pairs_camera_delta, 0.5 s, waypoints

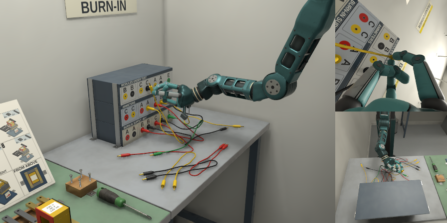R -50 -73 1320, -99 -11 -10, 15 -85 -51, 19, tips 0 29 106, 11 6 150, -10 6 150. Base. Camera 1441, -1 -94 -34

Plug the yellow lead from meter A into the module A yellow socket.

position x=+10 y=-68 z=+59 rotation rx=+9.0 ry=+22.8 rz=+8.0 grip=+1 thumb thumb_x=+0 thumb_y=+0 thumb_z=+0 index index_x=-21 index_y=-12 index_z=-16 middle middle_x=+21 middle_y=-12 middle_z=-16
